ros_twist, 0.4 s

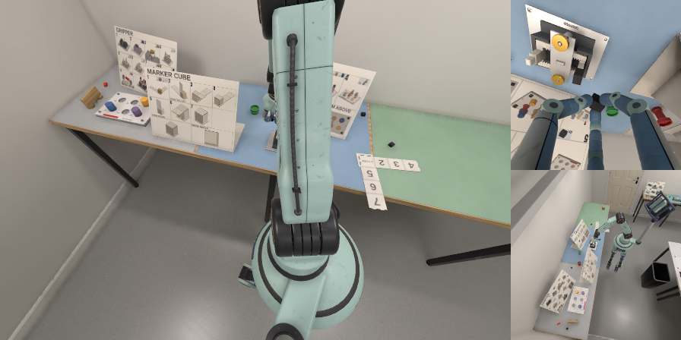R 227 -448 142, 15 -25 -96, 99 3 14, 14, tips 0 -14 145, 14 7 146, -13 7 146. Base. Head -63 57. Camera 4 148 708, 25 -48 -84, -89 -46 0

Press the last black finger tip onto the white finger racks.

twist: {linear: {x: -0.124, y: -0.018, z: 0.041}, angular: {x: 0.43, y: -0.15, z: -1.63}}
gripper: {position: 0.000}
thumb: {thumb_x: 0.000, thumb_y: 0.000, thumb_z: 0.000}
index: {index_x: 0.000, index_y: 0.000, index_z: 0.000}
middle: {middle_x: 0.000, middle_y: 0.000, middle_z: 0.000}
cmd_vel: {linear: {x: 0.000, y: 0.000}, angular: {z: 0.000}}
head: {pan: 0.00, tilt: 0.00}
